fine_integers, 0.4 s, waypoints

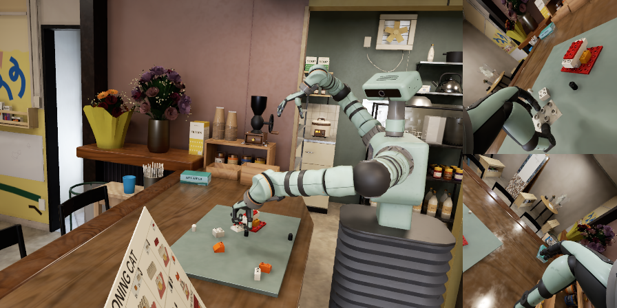R 420 -103 420, 0 0 -100, 100 0 0, 81, tips 13 -10 103, 18 89 104, 3 90 105. L 479 393 82, 3 -1 -100, -88 47 -3, 16, tips 14 -18 91, 15 -58 92, 5 -37 54. Base. Camera 215 1400 526, 29 -94 -19, -95 -31 6
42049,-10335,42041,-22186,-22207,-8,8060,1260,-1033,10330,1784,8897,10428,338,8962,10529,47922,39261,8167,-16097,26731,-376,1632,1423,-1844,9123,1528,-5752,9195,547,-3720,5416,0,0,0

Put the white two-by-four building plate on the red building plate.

42048,-10321,42051,-22178,-22202,-31,8060,1258,-1031,10331,1785,8896,10429,337,8961,10529,48747,27389,9517,-18198,25373,-430,137,1422,-2518,8819,1636,-4842,8784,547,-3798,5287,-10,0,1
